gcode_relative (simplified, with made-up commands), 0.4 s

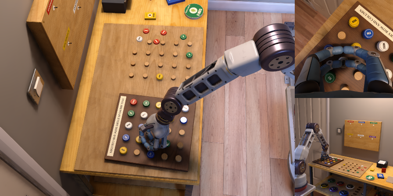R 959 206 46, 38 30 -87, 64 -77 1, 0, tips 18 -8 131, 18 6 131, -18 11 127, -18 -13 127. Base. Camera 822 719 1370, 11 -47 -88, -99 -11 -6

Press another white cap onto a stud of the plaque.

G91 G1 X1.8 Y-9.1 Z34.3 A0.0 B0.0 C0.0 S26.9
M100 (thumb) 0.0 -16.7 0.2
M100 (index) 0.0 18.7 0.0
M100 (middle) 0.0 19.2 1.1
M100 (ring) 0.0 -16.7 2.0
M100 (base) 0.0 -0.1 0.0
